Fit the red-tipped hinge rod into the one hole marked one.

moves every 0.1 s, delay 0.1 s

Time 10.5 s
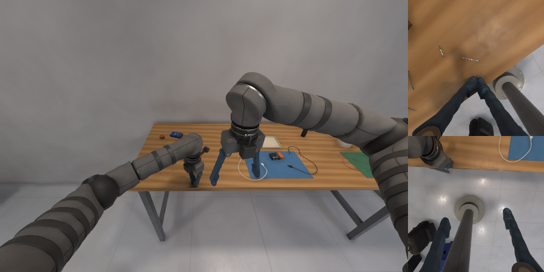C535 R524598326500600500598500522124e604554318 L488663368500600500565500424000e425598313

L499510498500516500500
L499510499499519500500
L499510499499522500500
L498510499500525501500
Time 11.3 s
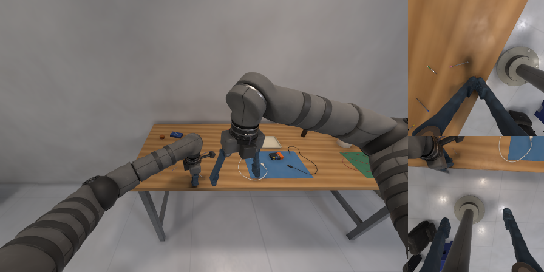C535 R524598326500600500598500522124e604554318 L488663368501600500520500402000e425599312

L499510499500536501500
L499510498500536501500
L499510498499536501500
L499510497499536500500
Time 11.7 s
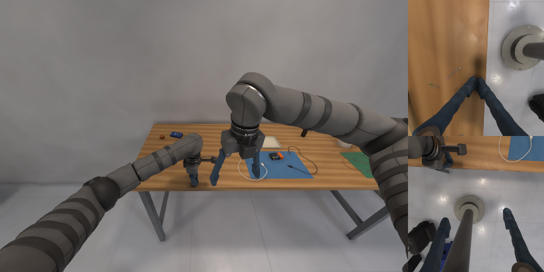C535 R524598326500600500598500522124e604554318 L488663368500600501480501402000e426599312

L499510497499536501500
L499511497499536500500
L499511498499535501500
L498511497499535501500
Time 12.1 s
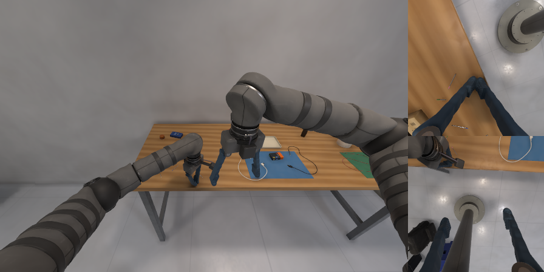C535 R524598326500600500598500522124e604554318 L488663368501600501442501418000e426600312

L498511497499536501500
L498511497499536501500
L498511497499536501500
L498511498500536501500
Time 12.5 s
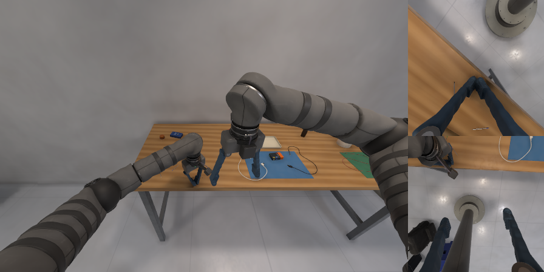C535 R524598326500600500598500522124e604554318 L488663368500600500415500448000e426600312

L498510498500534500510
L499508499499524500500
L499504499499513500514
L499500500
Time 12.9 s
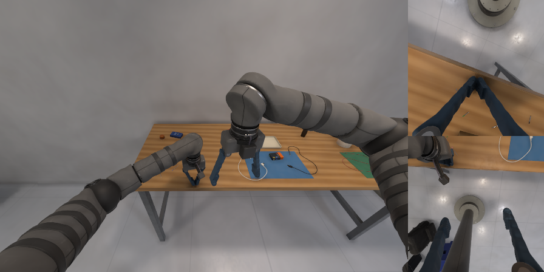C535 R524598326500600500598500522124e604554318 L488662368500600500402500479000e426601312

L499495500500500500536
L497492500500492501500
L497491500500484501500
L500490500500478500500
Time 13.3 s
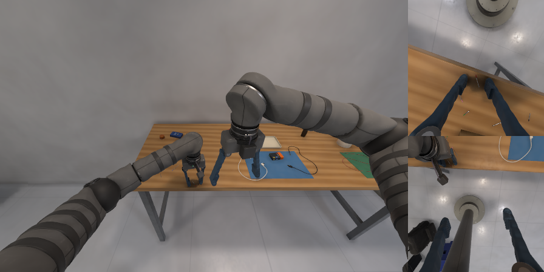C536 R524598325500600500598500522124e604554318 L488661368500600500403500477042e426600312

L500493500500477500500
L500496500500484500500
hold
L501499500499497500500
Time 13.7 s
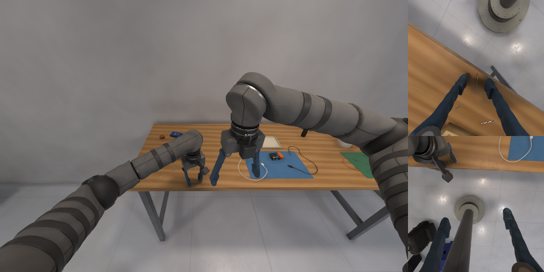C536 R524598325500600500598500522124e604554318 L488659368500600500410500456042e425598313

hold
hold
hold
L499500501500487500495e500502499
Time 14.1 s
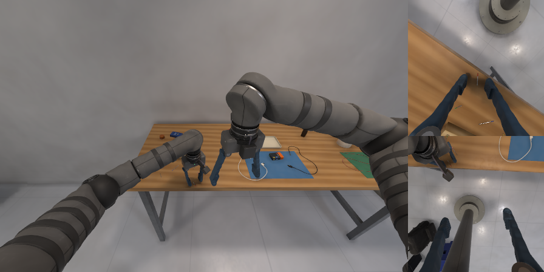C536 R524598325500600500598500522124e604554318 L488658368500600500411500454042e426598313

L499500501500473500500
L500500500500462500500
L500500500500459500500
L501501500500464500463
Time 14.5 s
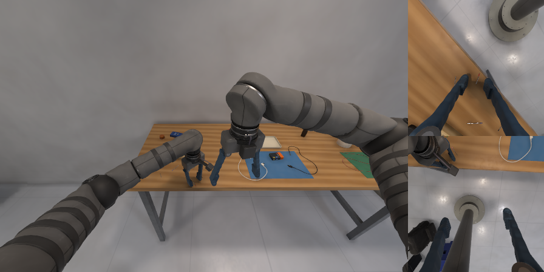C536 R524598325500600500598500522124e604554318 L488658368500600500429500430037e426598313

L501502501500469500500
L501504501500474500500
L501504501500475500500
L501505501500476500500
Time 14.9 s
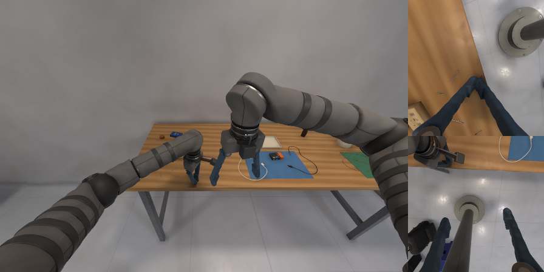C536 R524598325500600500598500522124e604554318 L488659368500600500458500409000e425597313

L501506501500477500500
L501508501500484500500
L499510500
L494508496
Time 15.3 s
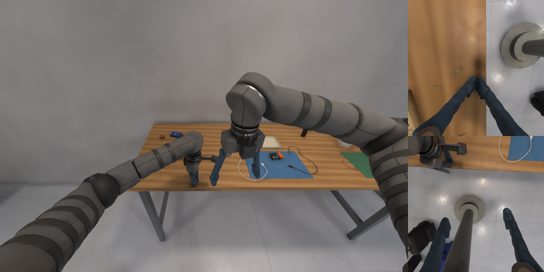C536 R524598325500600500598500522124e604554318 L489661368500600500481500402000e426597313

L488505492
L483502488
L482502488
L487498491
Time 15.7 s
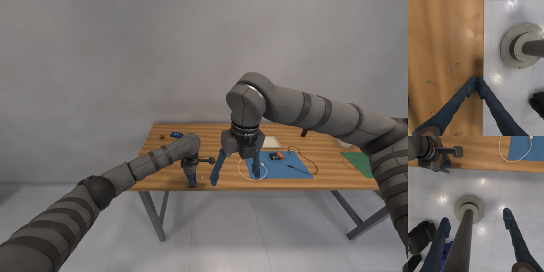C535 R524598325500600500598500522124e604554318 L485662366500600500482500402000e422598312

L494495496
L504494503
L510496508
L510502507
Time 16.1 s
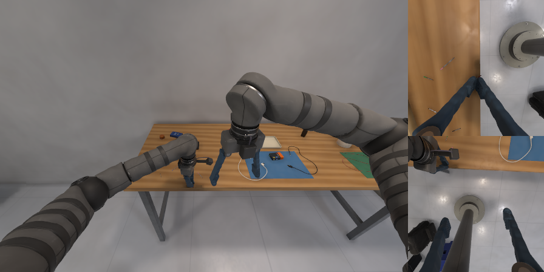C536 R524598325500600500598500522124e604554318 L484661365500600500482500402000e419598311

L506507503
L496507497
L490505493
L485502490
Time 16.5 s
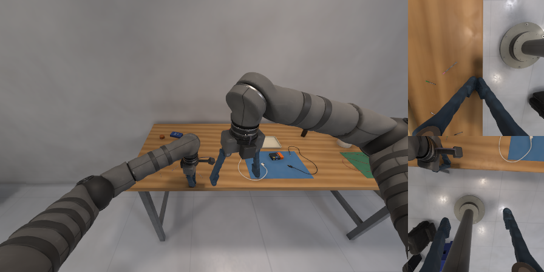C536 R524598325500600500598500522124e604554318 L485662366500600500482500402000e422598312

L485502490
L488503492
L492502495
L495498497
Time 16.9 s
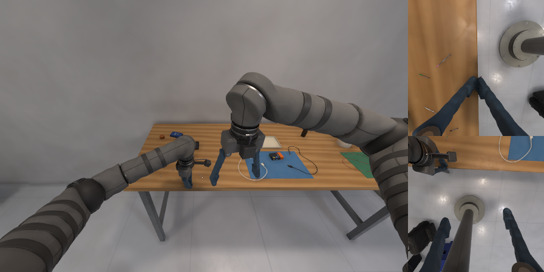C535 R524598325500600500598500522124e604554318 L481662363500600500482500402000e416599310

L498494498500500501540
L502491501500500501540
L507490502500500500540
L507492503500500500540
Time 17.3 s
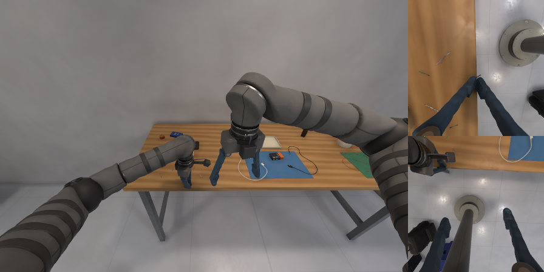C536 R524598325500600500598500522124e604554318 L480661363500600500482500402000e415598310

L504494501500500500538
hold
L500498500
hold
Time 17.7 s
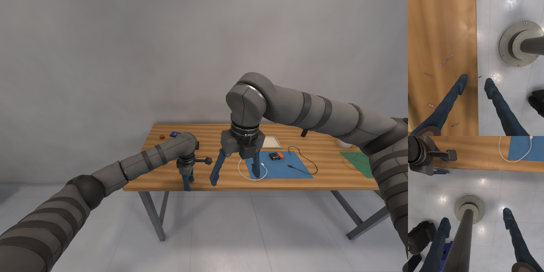C536 R524598325500600500598500522124e604554318 L482659363500600500482500402043e416596311

hold
L502498498504500500491
L503497495509500500482e490508493
L505497491516501500500
L505497490520501500478
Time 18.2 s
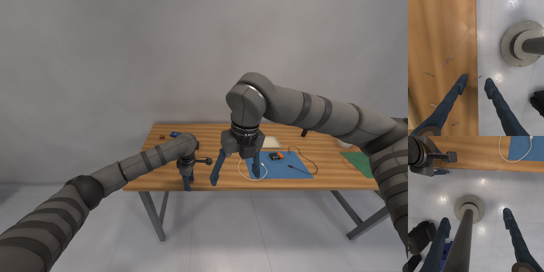C536 R524598325500600500598500522124e604554318 L482658363500600504482504402043e415597311

L505497489522502500500
L504498489523502501500
L504499490524502501500
L503501490524502501496
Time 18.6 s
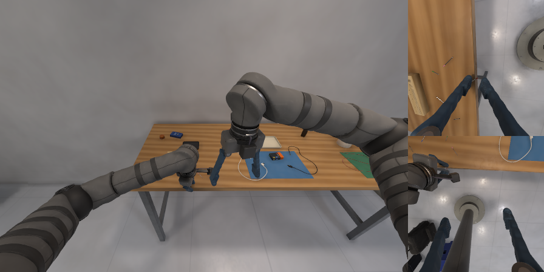C536 R524598325500600500598500522124e604554318 L484657359499596528480528406021e409602306

L503501491524501501500
L502502492524501501500
L502503492524501501500
L501504494525502501496
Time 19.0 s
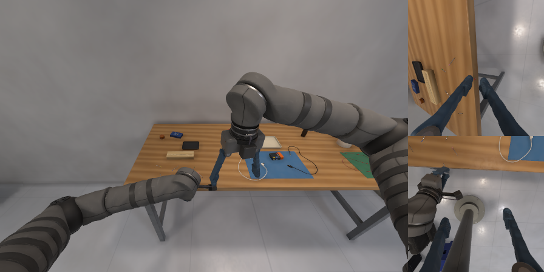C536 R524598325500600500598500522124e604554318 L485657356499584554478552418017e405608300

L502504495525502501500
L503504497525502501500
L504505499524501502500
L504505501525501502500
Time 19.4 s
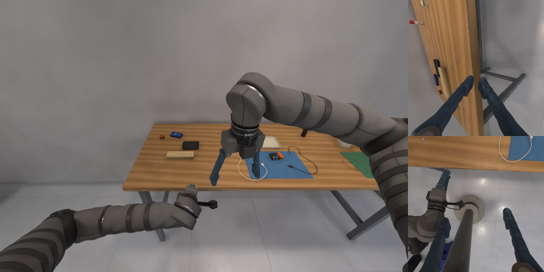C536 R524598325500600500598500522124e604554318 L485659354499566575476573436013e403615294

L504506503525501502500
L503506505525501502500e509511494
L503505508523501501500
L502505510521501501500
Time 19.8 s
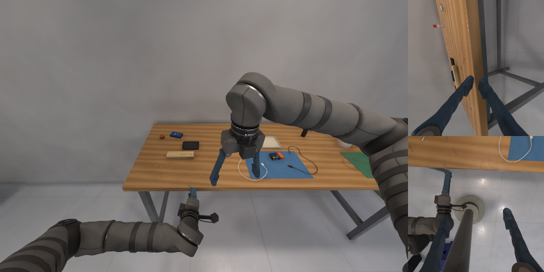C536 R524598325500600500598500522124e604554318 L486661355498542591473587459013e405620290

L499504511516501501500
L498503510512501501500
L496501510
L495501510
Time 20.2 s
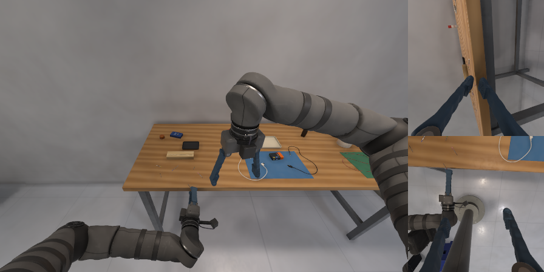C536 R524598325500600500598500522124e604554318 L487662359499522598472594478013e408622290

L494500509
L495501507
L497500504
hold
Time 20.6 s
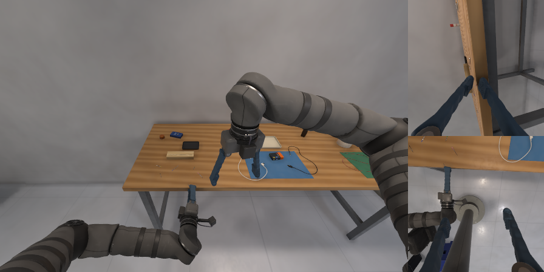C536 R524598325500600500598500522124e604554318 L485662362499520598472594481013e407621290

hold
hold
L500500500500500500488
hold
L500501500
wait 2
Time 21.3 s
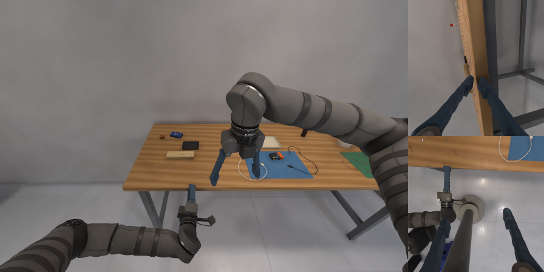C536 R524598325500600500598500522124e604554318 L485662362499520598472594481012e407620291

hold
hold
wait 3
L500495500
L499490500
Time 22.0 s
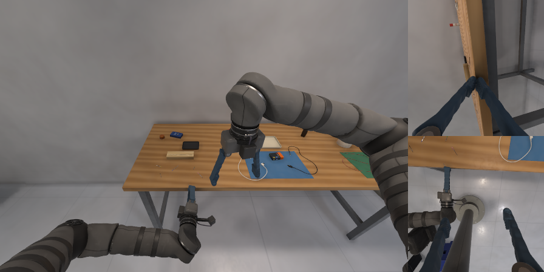C536 R524598325500600500598500522124e604554318 L485663362499520598472594481000e407621291

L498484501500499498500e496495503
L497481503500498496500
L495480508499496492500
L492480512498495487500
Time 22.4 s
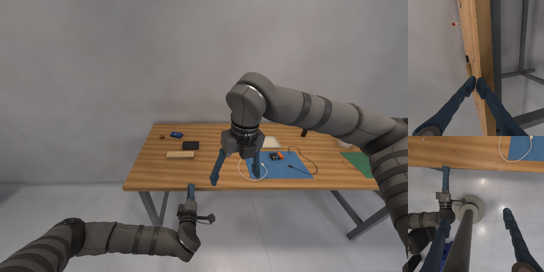C536 R524598325500600500598500522124e604554318 L484658362499520598473594480003e406619291

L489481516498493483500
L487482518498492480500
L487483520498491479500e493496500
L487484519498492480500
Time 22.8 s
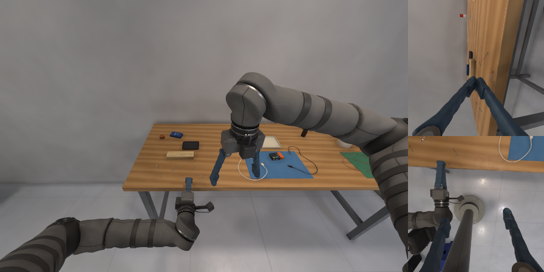C536 R524598325500600500598500522124e604554318 L481652367495523597492597477000e404618291

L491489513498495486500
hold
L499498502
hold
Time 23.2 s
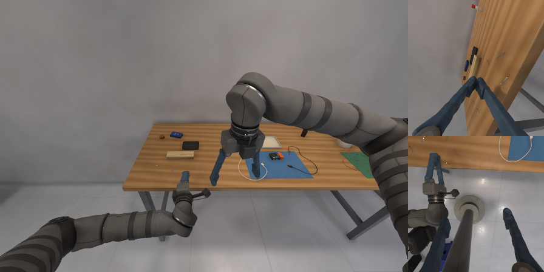C536 R524598325500600500598500522124e604554318 L477648372493526596511596475000e402617291

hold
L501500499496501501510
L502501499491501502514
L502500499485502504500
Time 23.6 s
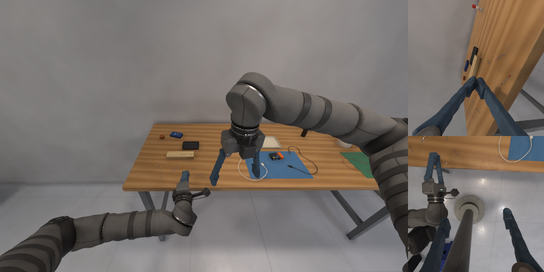C536 R524598325500600500598500522124e604554318 L478648372493527596511596474000e402617291

L503501499481502505521
L504500498479503505500
L504501498478503505509e503485515
L505502497478504505500
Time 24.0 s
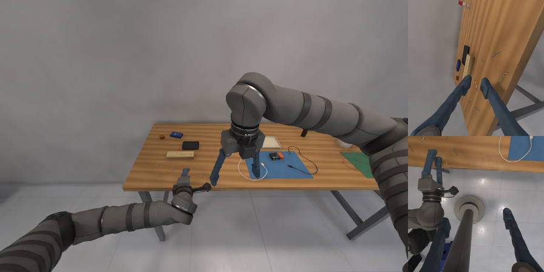C536 R524598325500600500598500522124e604554318 L478648372494544589506590456023e402614294

L505502498477505505508
L505503497477505504500
L504503497477505504505
L504504497477505504500
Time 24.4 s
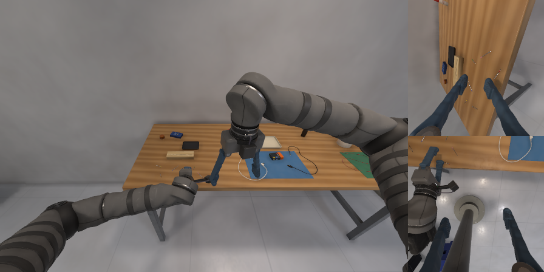C536 R524598325500600500598500522124e604554318 L480649371495566575498575434040e403609299

L505505497477506503500
L505506497477506503500
L505507496477507502500
L505508497477507502500
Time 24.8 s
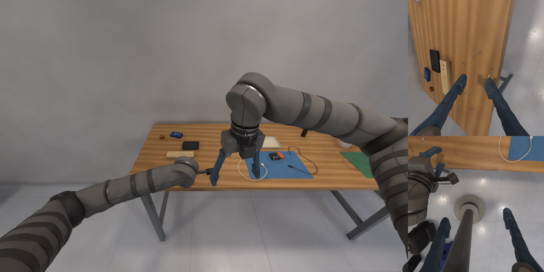C536 R524598325500600500598500522124e604554318 L481650370496583556491555417045e406603304

L504508497477507501500
L504509497477507501500
L504509496478507501500
L504510496479507500500
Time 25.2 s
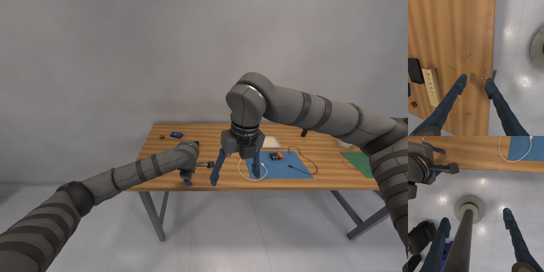C536 R524598325500600500598500522124e604554318 L483653369498595532483531407045e411599308

L504509496480507500500
L504508497482506499500
L504507497485505499500
L503504498490503499500
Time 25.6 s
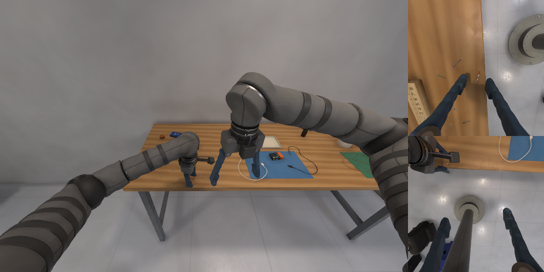C536 R524598325500600500598500522124e604554318 L484656368499600509475508404045e418596312

L501502499495502500500
hold
hold
hold
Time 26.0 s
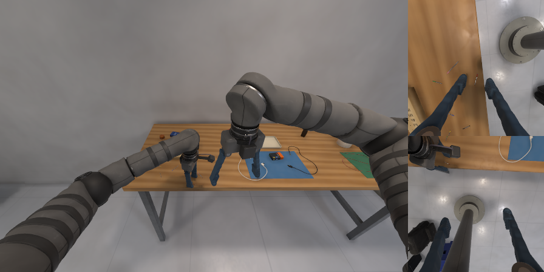C536 R524598325500600500598500522124e604554318 L485657367500600500472500404045e421595313

L499502500500501500465
L499504500
L499507500500502500500
L499508500500502500500
L499509500500503500500
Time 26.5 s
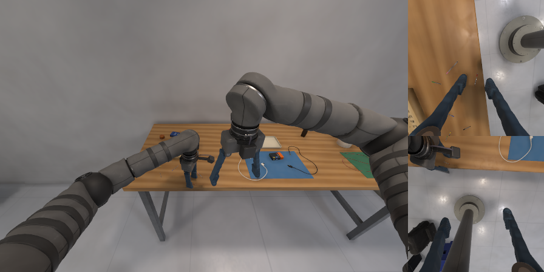C536 R524598325500600500598500522124e604554318 L485658367500600500471500404041e421596313

L499510500
L500510500500502500500
L500510499501501500491
L500509499
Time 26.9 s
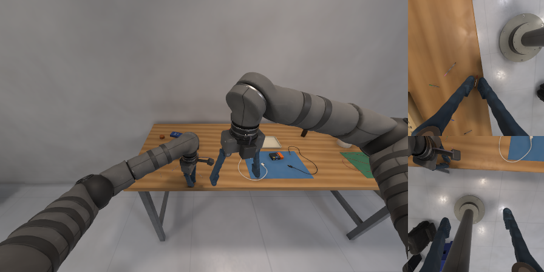C536 R524598325500600500598500522124e604554318 L484662367500600499468500405009e422597312

L500508498
L499509498
L499510498499501500500
L499510498499504500500
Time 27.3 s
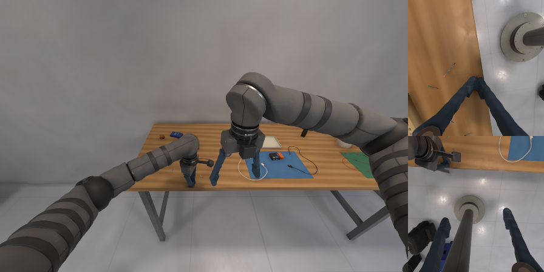C535 R524598325500600500598500522124e604554318 L484663367500600501468501405000e421598312

L499510498499508500500
L499510498499512500500
L499510498499516500500
L499510498500520501500
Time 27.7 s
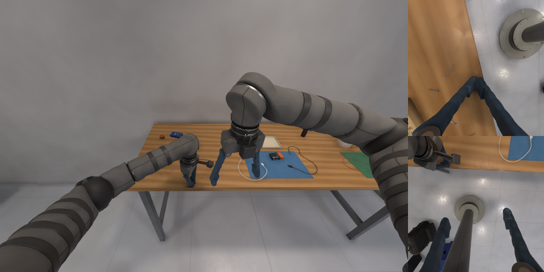C535 R524598325500600500598500522124e604554318 L484663367500600500459500409000e421598312

L499510499500523500500
L499510499500526500500
L499510499499528500500
L498510499499529501500
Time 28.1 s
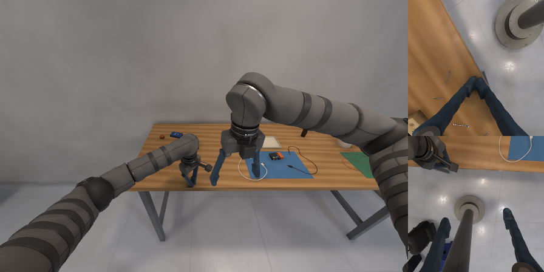C535 R524598326500600500598500522124e604554318 L485663367500600501437501423000e422599312

L498510499499528501500
L498510499500528500500
L498510498500528500500
L498510498500529500500
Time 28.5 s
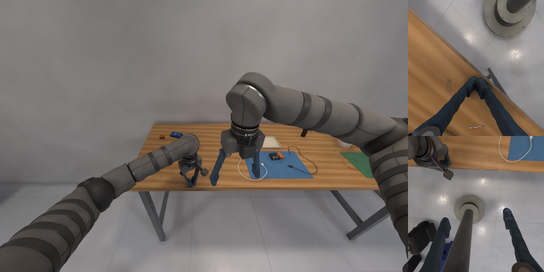C535 R524598326500600500598500522124e604554318 L485663367500600501416501446000e422599312

L499510498499529501500
L499510499499529501500
L499510499499527501510
L499507499499519500500
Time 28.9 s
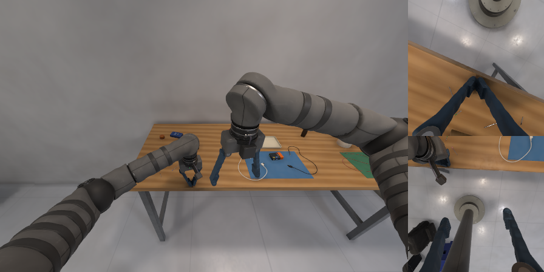C535 R524598326500600500598500522124e604554318 L485663367500600501403500476000e422600311

L499504499499511500514
L499499500
L498495500500500500536
L496492500500492501500
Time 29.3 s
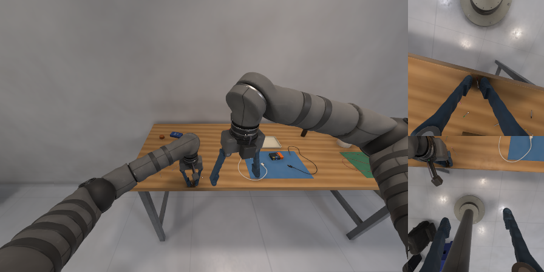C535 R524598325500600500598500522124e604554318 L485662367500600500401500489025e423600311

L497490500500484500500
L501490500500478500500
L500493500500477500500
L500496500500483500500
